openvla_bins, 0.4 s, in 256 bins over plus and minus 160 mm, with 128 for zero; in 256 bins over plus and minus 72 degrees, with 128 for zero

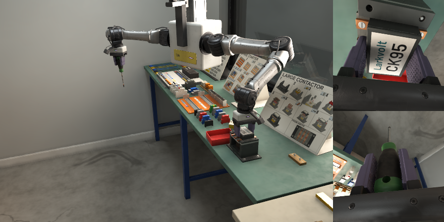R -292 -300 1846, 7 91 40, -92 -10 37, 31. L 355 94 1353, 7 91 40, -96 17 -22, 58. Base. Camera 763, -7 -91 -40

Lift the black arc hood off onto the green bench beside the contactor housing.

128 128 128 128 128 128 0 128 121 125 128 128 128 129 128 128 128
